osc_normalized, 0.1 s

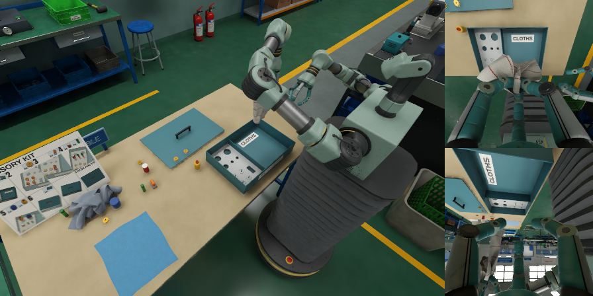R 409 -126 316, -7 69 -72, -91 25 32, 49, tips 0 -33 146, 28 16 146, -28 16 147. L 491 56 450, 0 0 -100, 50 -87 0, 4, tips 0 4 146, 8 -10 146, -11 -6 145. Base. Camera -1 855 1062, 43 -47 -77, -69 -72 5

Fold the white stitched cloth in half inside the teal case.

[0.044, 0.013, -0.004, 0.076, -0.046, 0.048, 0.30, 0.000, 0.000, 0.000, 0.000, 0.000, 0.000, 0.000, 0.000, 0.000, 0.000, 0.000, 0.000, 0.000, 0.000, 0.000, 0.53, 0.000, 0.000, 0.000, 0.000, 0.000, 0.000, 0.000, 0.000, 0.000, 0.000, 0.000, 0.000]
